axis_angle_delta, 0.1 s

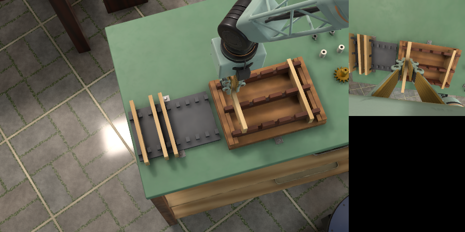R 522 -557 991, 2 -1 -100, -100 0 -2, 11. Camera 737 -59 2228, -2 -34 -94, -96 26 -7

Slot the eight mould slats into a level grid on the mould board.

position: -5.7 0.2 0.0; rotation: 0.32 0.95 -0.03 1.3; gripper: 0.0
